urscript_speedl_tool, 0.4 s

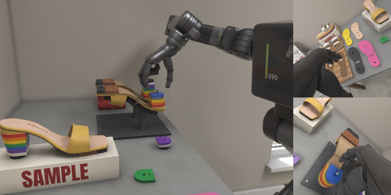R 38 179 811, 0 100 0, -98 0 -22, 57, tips 15 11 125, 24 83 126, 6 83 125, -10 40 66, -22 39 59. L 272 28 382, 0 100 0, 94 0 33, 96, tips 15 12 123, 21 -106 124, 4 -106 125, -13 -107 122, -28 -104 102. Base. Camera 343, 0 27 96, 100 -1 0

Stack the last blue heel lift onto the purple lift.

speedl(in_tool([0.001, 0.001, 0.055, 0.00, 0.00, 0.00]), a=5) # right
rq_move(137) # right
set_thumb([0.000, 0.015, 0.000]) # right
set_index([0.000, -0.018, 0.000]) # right
set_middle([0.000, -0.019, 0.000]) # right
set_ring([0.000, 0.000, 0.000]) # right
set_little([0.000, 0.000, 0.000]) # right
speedl(in_tool([-0.001, -0.001, 0.001, 0.00, 0.00, 0.00]), a=5) # left
rq_move(0) # left
set_thumb([0.000, 0.000, 0.000]) # left
set_index([0.000, 0.000, 0.000]) # left
set_middle([0.000, 0.000, 0.000]) # left
set_ring([0.000, 0.000, 0.000]) # left
set_little([0.000, 0.000, 0.000]) # left
set_base([0.000, 0.000, 0.000])
